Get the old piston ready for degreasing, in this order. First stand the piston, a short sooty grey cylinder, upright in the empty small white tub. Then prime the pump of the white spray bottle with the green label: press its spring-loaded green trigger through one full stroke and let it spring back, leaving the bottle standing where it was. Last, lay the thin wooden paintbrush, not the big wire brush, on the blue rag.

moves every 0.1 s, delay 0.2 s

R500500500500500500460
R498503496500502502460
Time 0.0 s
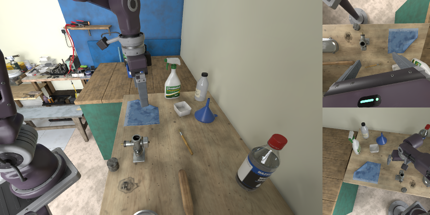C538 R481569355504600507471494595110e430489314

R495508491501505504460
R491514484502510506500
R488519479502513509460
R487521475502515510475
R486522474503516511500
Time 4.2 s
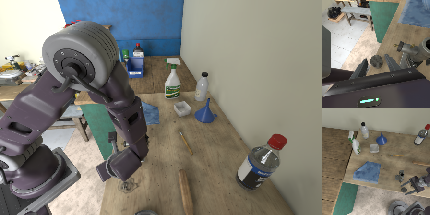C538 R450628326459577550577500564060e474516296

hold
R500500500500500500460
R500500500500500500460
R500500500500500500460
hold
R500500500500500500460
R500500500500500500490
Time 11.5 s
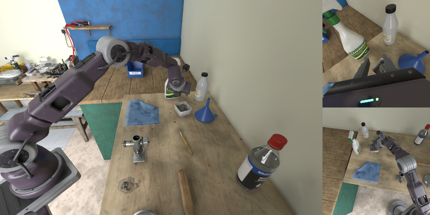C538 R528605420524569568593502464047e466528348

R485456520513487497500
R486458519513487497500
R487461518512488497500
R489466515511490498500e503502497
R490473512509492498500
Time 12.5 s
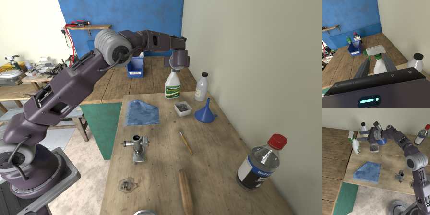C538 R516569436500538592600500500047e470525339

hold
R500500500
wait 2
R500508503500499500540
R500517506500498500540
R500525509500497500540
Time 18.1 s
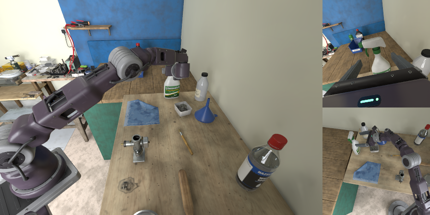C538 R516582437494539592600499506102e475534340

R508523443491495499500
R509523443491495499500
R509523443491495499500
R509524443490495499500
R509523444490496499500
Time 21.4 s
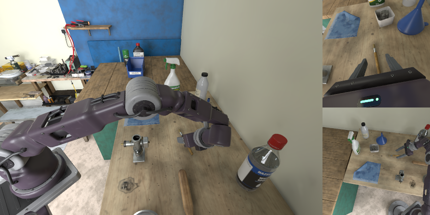C538 R527629356481576562596500529062e489542311

R499506503
R500503502
hold
R500500500
hold
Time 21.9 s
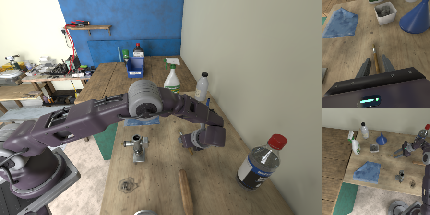C538 R526633358481577561596500529040e489545313

hold
hold
R500500500500500500460
hold
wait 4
R499493500
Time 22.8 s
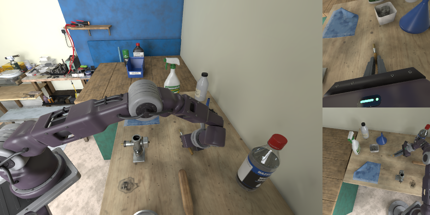C538 R526633358482577561596500529010e489545313

R499481501
R492472507501502500500
R480469517501504500500
R469474527501506500500
R461482535501508501500e474460518
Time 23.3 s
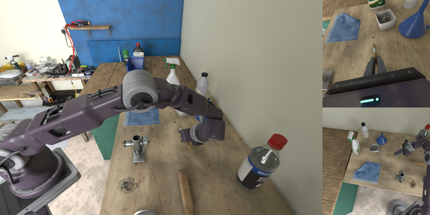C538 R524625360483576562596500526010e487539314

R457490537501508501500
R455494537500506501500
R453496537500504501500
R453499537500503501500
R452501537500502500500
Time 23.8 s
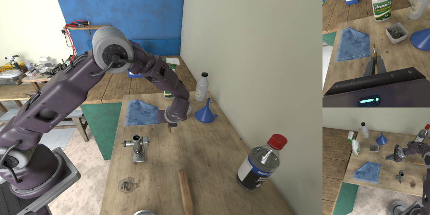C538 R504618378491576565599500514010e475520321

R453503536
R453504535
R452504536e488499521
R453504535e489501522
R455504534499500500500e491503520
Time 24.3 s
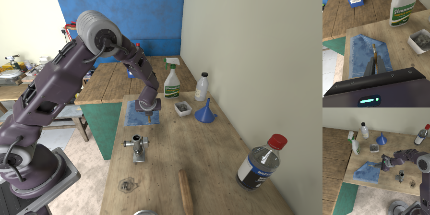C538 R480619396493576565599499511010e467515329

R460507530e500509514
R467512525e504515516
R476519518500499501500e503517519
R486523511e499517522
R495522505e498515520
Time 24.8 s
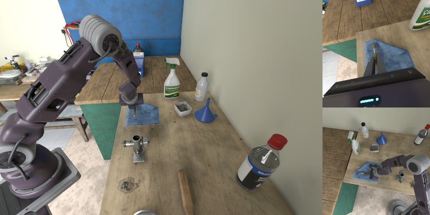C538 R459624412494577563599499511010e464518339

R500517501
R501510500
R501505500e494502509
R500503500
hold
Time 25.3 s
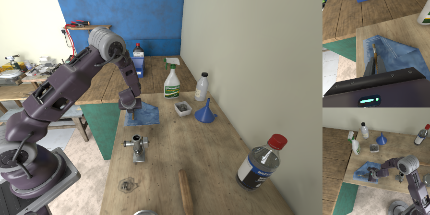C538 R457632414493577564599500512010e463525347

hold
hold
R500500500500500500530
hold
hold
hold
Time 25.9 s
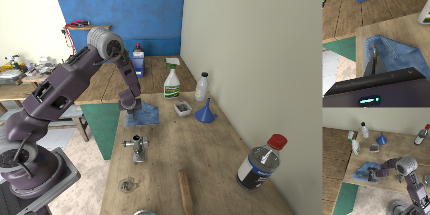C538 R457633414493577564599500512013e462525349

hold
hold
R501496499
R501488498e491489498
R501479496e487481494
R500471494e487475486
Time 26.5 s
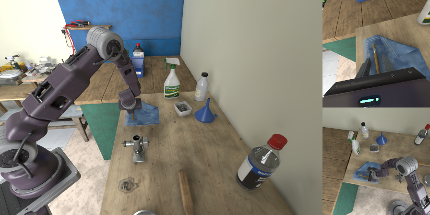C538 R457632413493577564599500512040e462524349

R500466492e488472479
R501464490
R501465490
R501469491
R501476493
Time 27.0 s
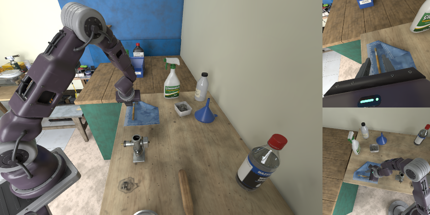C538 R457618410493577564599500511040e455512342

R500481494
R500487496
hold
hold
hold
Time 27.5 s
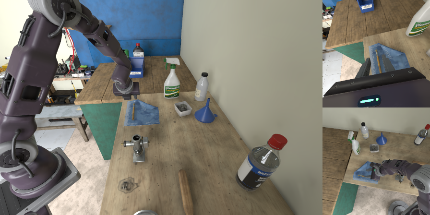C538 R458606406493577564599500512040e445503337

hold
hold
hold
hold
hold
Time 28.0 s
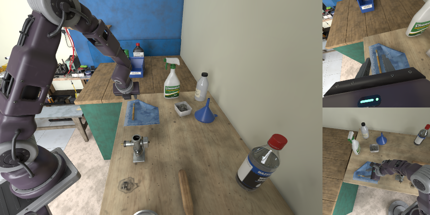C538 R458606406493577564599500512040e445503337

hold
hold
